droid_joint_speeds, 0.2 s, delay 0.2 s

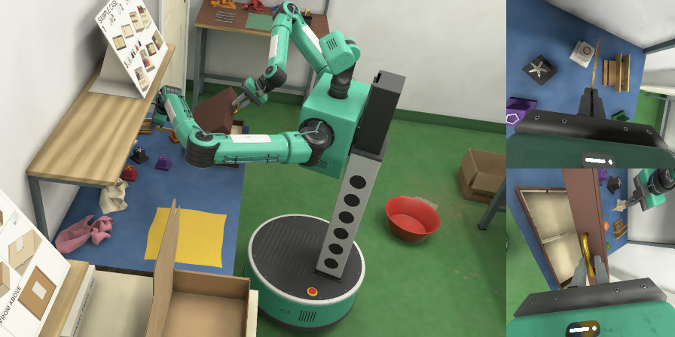R joints 124 18 -100 133 -108 75 13, 441 30 978, 63 20 -75, 71 23 66, 16. L joints 99 45 -98 94 79 -64 77, 724 222 886, 46 -14 -88, 32 -89 31, 3. Torso joints 482. Base. Camera -142 1690 2007, 22 -76 -61, -92 -36 13

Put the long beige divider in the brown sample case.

[0.00, 0.00, 0.01, -0.01, 0.01, 0.00, -0.01, 0.86, 0.08, 0.31, -0.04, 0.20, 0.09, -0.01, -0.21, 1.00, 0.001, 0.000, 0.000, 0.00]
